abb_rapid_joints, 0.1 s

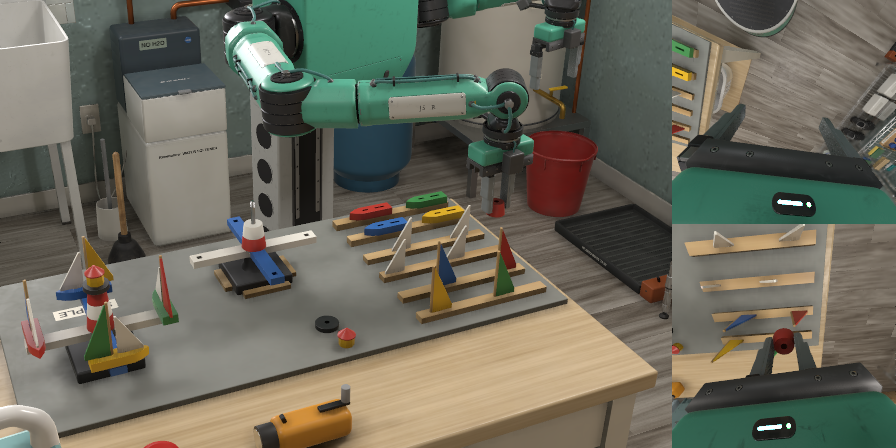R joints 92 27 -85 76 90 -95 57, 698 -144 1015, 0 0 -100, 14 99 1, 30. L joints 106 58 -87 121 -75 100 -116, 470 262 1094, 0 0 -100, 0 100 0, 110. Torso joints 615. Base. Camera 1748 -1349 1833, -68 55 -48, 62 78 1
T_ROB_R: MoveAbsJ [92.0,26.6,-85.4,75.7,90.1,-95.2,57.4], vmax, fine, tool0;
T_ROB_R: g_MoveTo 29.7;
T_ROB_L: MoveAbsJ [105.7,58.1,-87.0,120.7,-74.5,99.9,-115.9], vmax, fine, tool0;
T_ROB_L: g_MoveTo 110.0;
Set_torso [614.6];
Set_base [0.0,0.0,0.0];

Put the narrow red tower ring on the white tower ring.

T_ROB_R: MoveAbsJ [92.4,34.6,-85.4,85.1,91.7,-95.9,59.0], vmax, fine, tool0;
T_ROB_R: g_MoveTo 20.0;
T_ROB_L: MoveAbsJ [105.4,58.2,-87.1,120.8,-74.9,99.7,-115.9], vmax, fine, tool0;
Set_torso [617.4];
